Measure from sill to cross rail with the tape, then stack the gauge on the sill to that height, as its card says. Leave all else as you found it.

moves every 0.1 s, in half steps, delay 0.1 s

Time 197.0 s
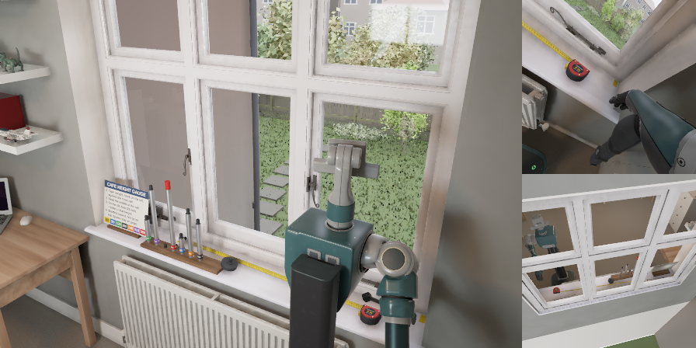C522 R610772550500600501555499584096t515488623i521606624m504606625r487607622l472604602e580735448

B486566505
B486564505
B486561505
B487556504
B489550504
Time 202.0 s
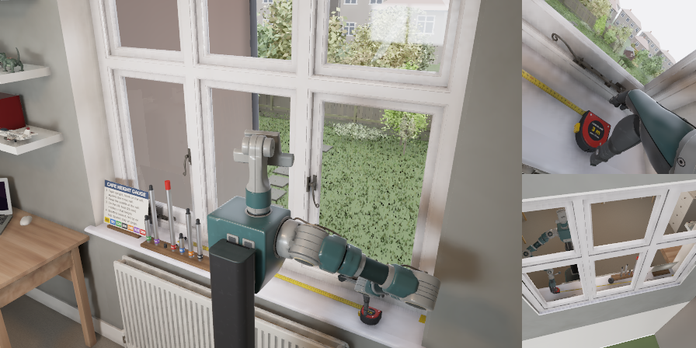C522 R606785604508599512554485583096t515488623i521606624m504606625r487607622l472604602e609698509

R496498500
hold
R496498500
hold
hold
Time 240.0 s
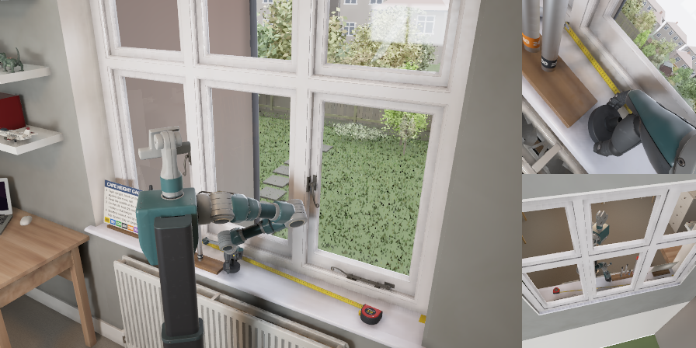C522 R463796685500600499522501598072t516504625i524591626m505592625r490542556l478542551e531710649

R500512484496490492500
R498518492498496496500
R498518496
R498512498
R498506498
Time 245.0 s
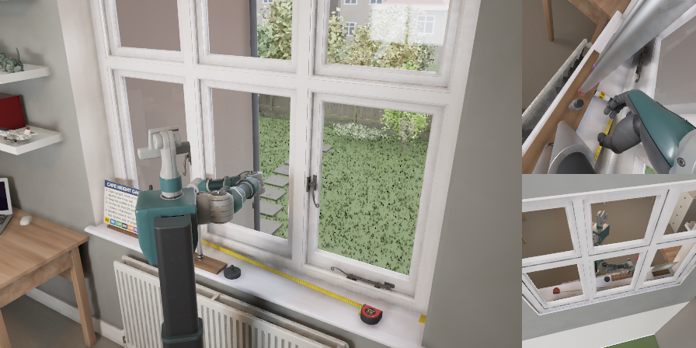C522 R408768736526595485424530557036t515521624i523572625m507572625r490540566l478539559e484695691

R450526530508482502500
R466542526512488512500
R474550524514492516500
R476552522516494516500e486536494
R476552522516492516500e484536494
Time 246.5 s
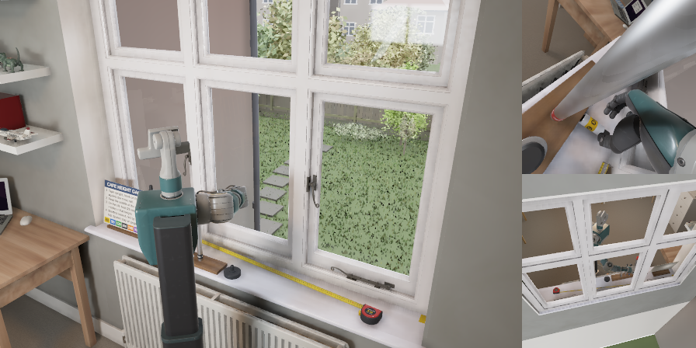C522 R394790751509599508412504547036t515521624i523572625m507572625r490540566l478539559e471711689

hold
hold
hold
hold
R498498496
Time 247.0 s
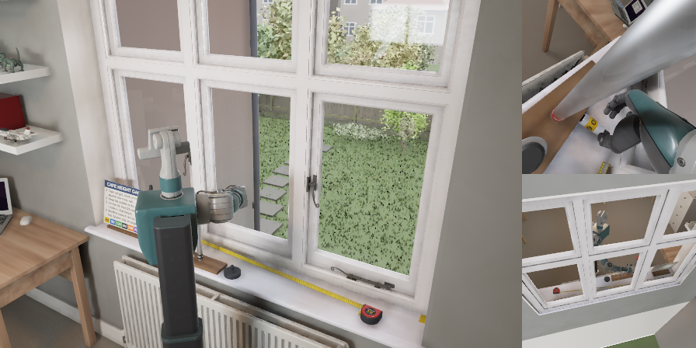C522 R394790751509599508412504547036t515521624i523572625m507572625r490540566l478539559e471711689

hold
hold
R500508498
R502518498
R502530496
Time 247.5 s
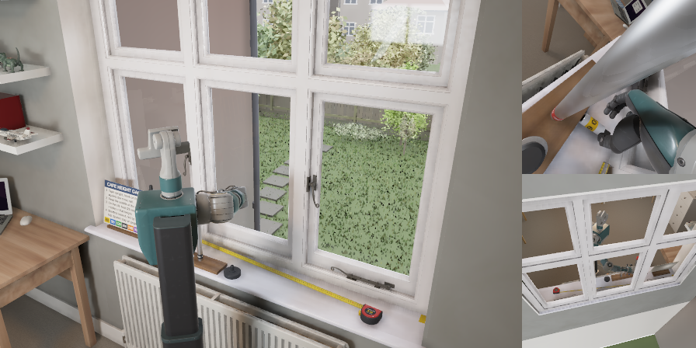C522 R394791751509599508412504547036t515521624i523572625m507572625r490540566l478539559e471712689

R500536496
R500536496
R500530498
R498522496
R498512496
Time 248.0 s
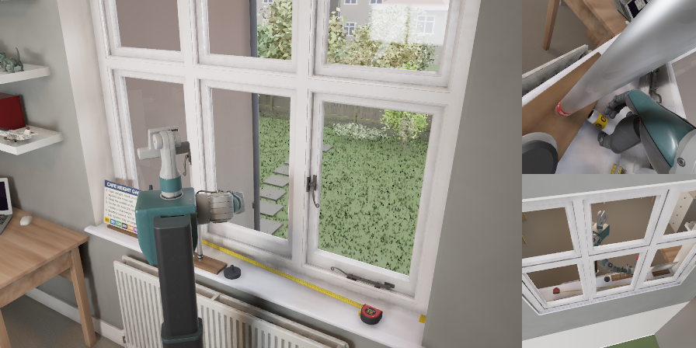C522 R394800751509599508412504547036t515521624i523572625m507572625r490540566l478539559e468717688

hold
hold
R498500498500498500500t500502500i500498500m500497500
Rt500508500i500492500m500491500
Rt500506500i500494500m500494500
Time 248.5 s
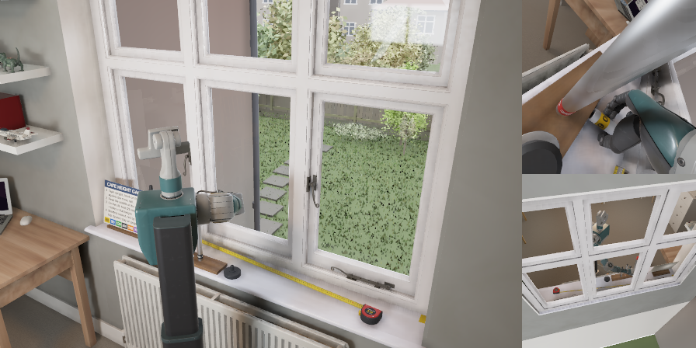C522 R394801751509599508411504546034t515522624i523571625m507571625r490540566l478539559e467718687

Rt500508498i500496499m500496498r500500499
R500498496t499500500i500498500m500498500r500499500
Rt500498500i500496500m499500500
Rt501505499i500498499m500497499
Rt502519494i499493497m499492496r500501498l501501498
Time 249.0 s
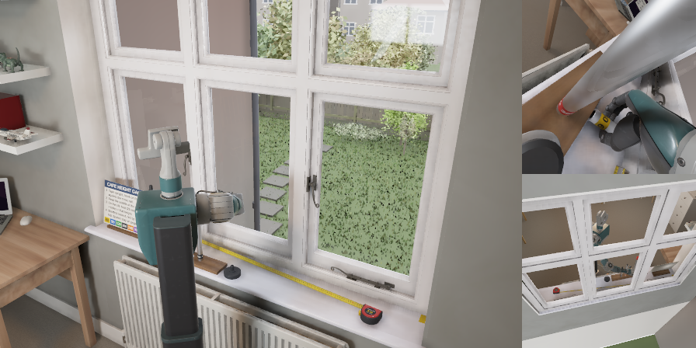C522 R394801751509599508411504546024t515526624i524564625m506565625r490540566l478539559e467719687

Rt503530489i498489496m500487494r500500497
Rt503529489i498487496r500500497l501500497
Ri498486496m499486495r500500497l500500498
Rm499486494r500500497l500500498
Rr500500497l500500498
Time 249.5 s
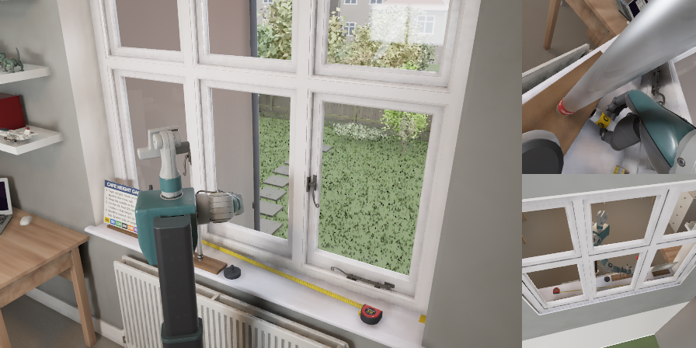C522 R394801751509599508411504546019t516530623i523564625m506564625r490540562l479540556e467719687

Rr500500497l500501498
hold
R498496496r500501497l500501498
R498488496
R500478498
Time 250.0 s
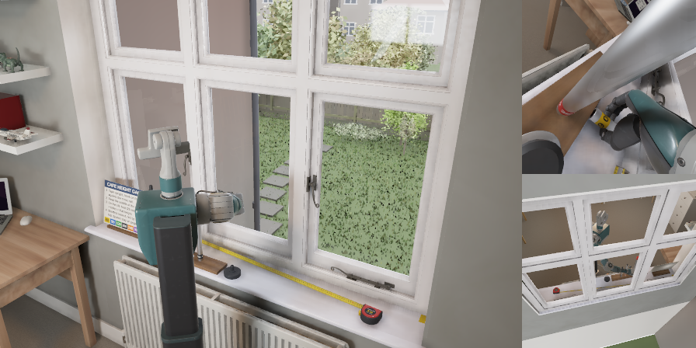C522 R394801751509599508411504546019t516530623i523564625m506564624r490540558l478541553e467718687

R502464496500502498500r500501499l500501498e512474510
R506450492498504496500e518462514
R522434484494508486500
R540426472488514476500t502528489r499501499
R546420466484518472500
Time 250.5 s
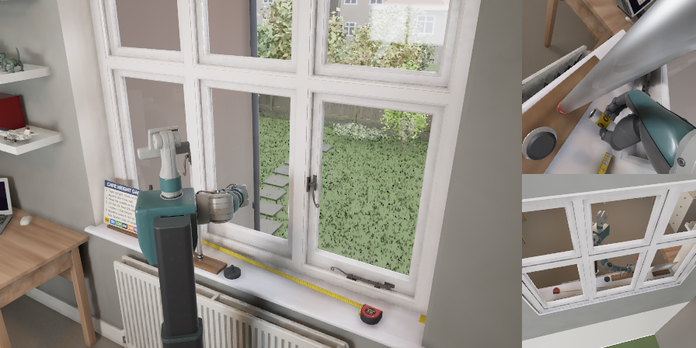C522 R398788748516599504414512550019t516530623i523564625m506564624r490541557l478542551e473710690

R548422466484518470500
R548422466484518470500
R550426464484516472500e514444506
R556442462490510478500e532452498
R566466458500500488500e558466488
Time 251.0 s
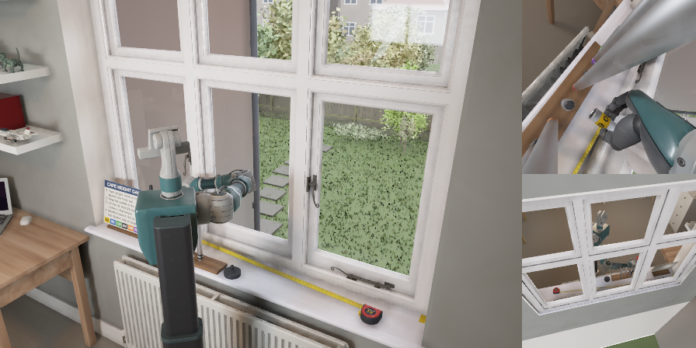C522 R412768739539591487429539559019t515530623i523564625m506564624r490542556l478542551e480694692

R580496453510490498500
R590518449518482508500
R592530447522478514500
R588530445524476514500
R582530443524476510500
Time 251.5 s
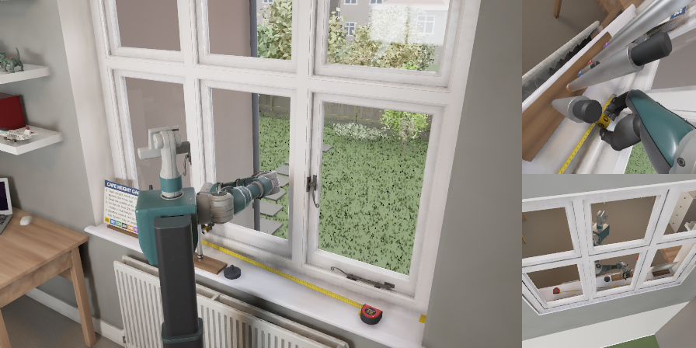C522 R438771725534594509419525552019t515530623i523564625m506564624r490542556l478542551e512692677

R574528440526478508500
R558524432528480502500
R542522428530484498500
R528518434532486496500
R522514444534486494500
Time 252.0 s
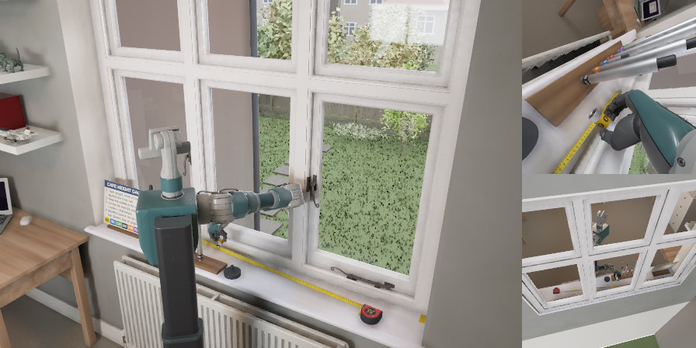C522 R452777710529589536410512543019t515530623i523564625m506564624r490542556l478542551e528695660

R516510456534486492500
R512508464534488492500
R510506470536488494500
R510506472536488494500e510514474
R508504472536488494500e506512482
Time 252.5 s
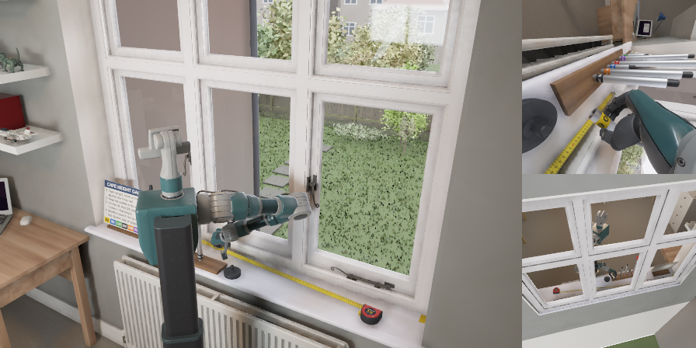C522 R456779701528570565406505535019t515530623i523564625m506564624r490542556l478542551e534701648

R508502472536488492500
R510502472534488492500
R510500474534490492500
R510498474536490492500
R508496474536488490500
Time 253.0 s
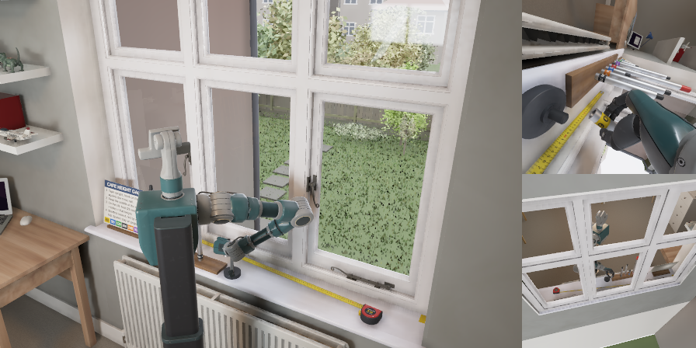C522 R459778695525543587404503526019t515530623i523564625m506564624r490542556l478542551e535705643

R508494476534488490500
R508492476534490490500
R510494474536490490500
R512496470536492492500
R514498464536494494500
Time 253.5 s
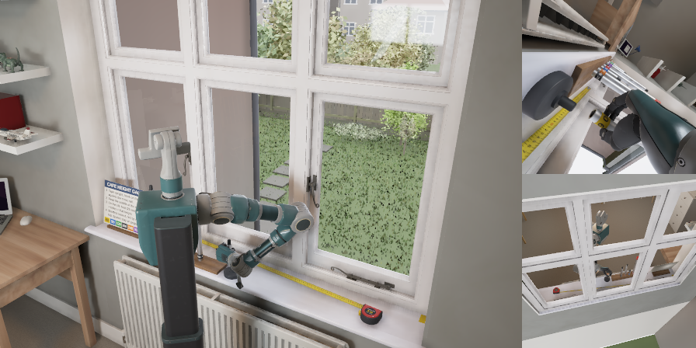C522 R462776688518511598402505517019t515530623i523564625m506564624r490542556l478542551e535709640

R514502460532494496500
R510510470522496498500
R504516486510498498500
R500512496
R500506498
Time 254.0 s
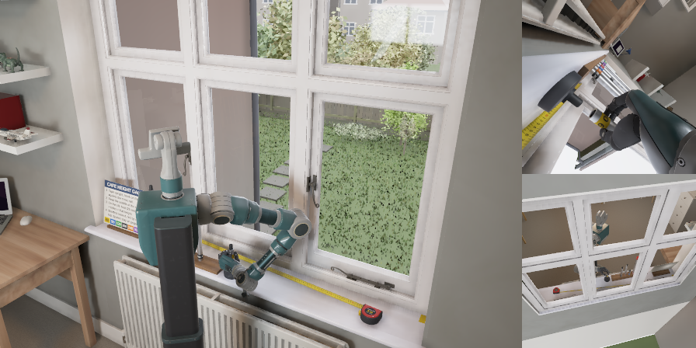C522 R464778682514490599401504514019t515530623i523564625m506564624r490542556l478542551e533716639

hold
hold
hold
hold
hold
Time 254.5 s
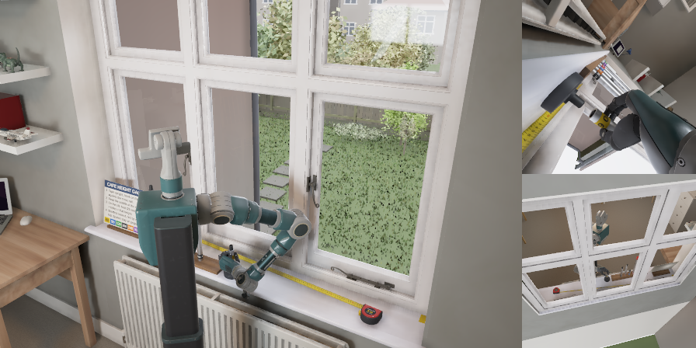C522 R465778682514491599401505514019t515530623i523564625m506564624r490542556l478542551e533716639

hold
R498500498502500500500
R498504500504500502500
R498508500
R498508500502500502500e492508508
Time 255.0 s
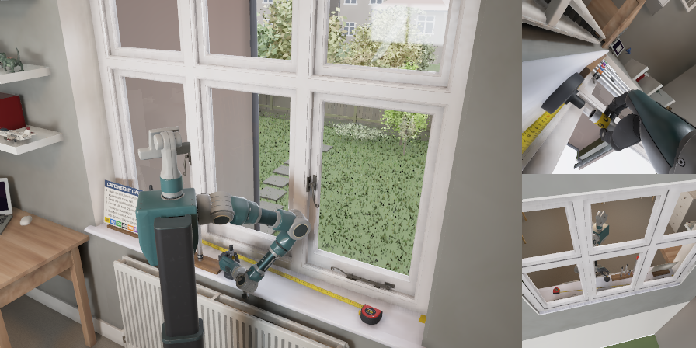C522 R465779682514489598401503514019t515530623i523564625m506564624r490542556l478542551e532717640

R498508500
R498510500
R498510498
R498508498
R500508498
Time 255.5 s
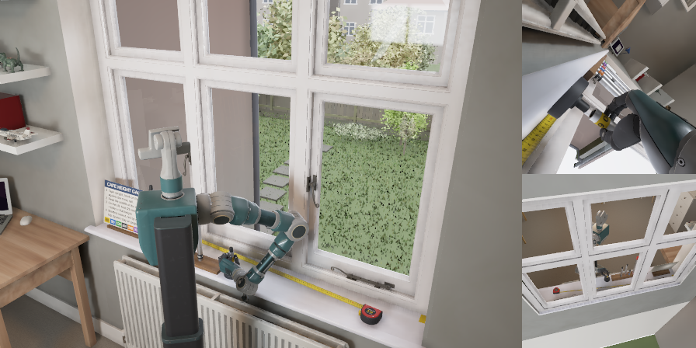C522 R464781682514489598401503514019t515530623i523564625m506564624r490542556l478542551e530719641

R500508498
R498508498
R498510498
R498510498
R498508498
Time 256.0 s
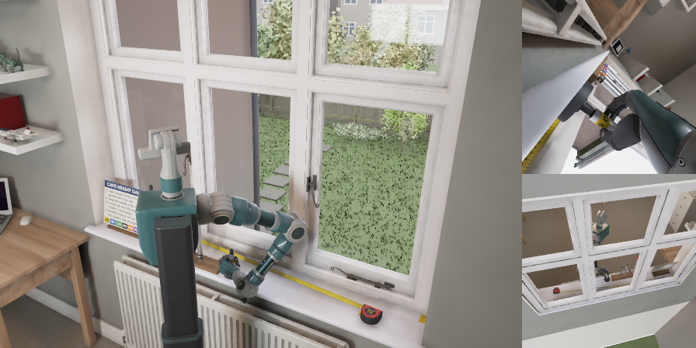C522 R465784682514489598401503514019t515530623i523564625m506564624r490542556l478542551e529721641

R498508498t502528488i499487496m499486494r500501500
R498510498
R498510498
R498508498
R498508498
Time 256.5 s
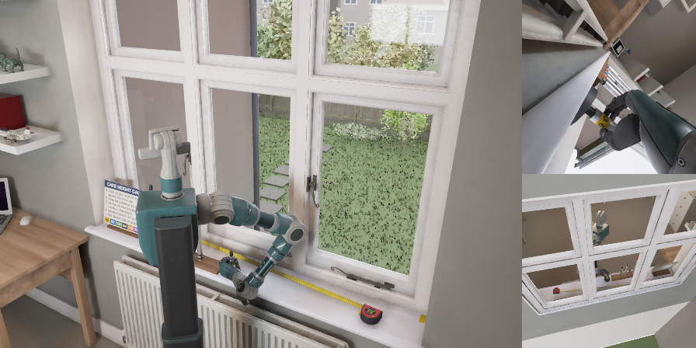C522 R465787682514489598401503514019t515530623i524564625m506564625r490543556l478542551e528723641

R498508498
R498510498
R498510498
R498508498
R498508498
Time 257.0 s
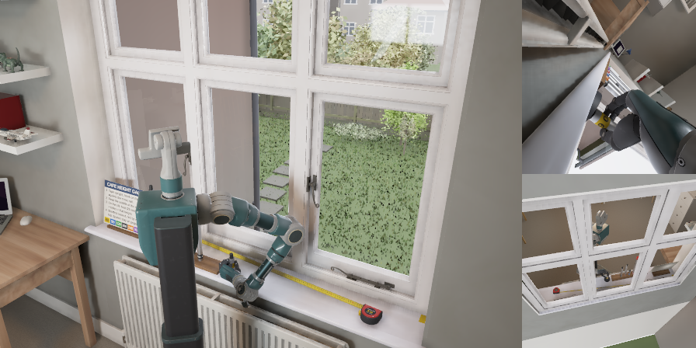C522 R465789682514489598401503514019t515530623i524564625m506564625r490543556l478542551e527725642

R498508498
R498506498
R498508498
R498498498
hold
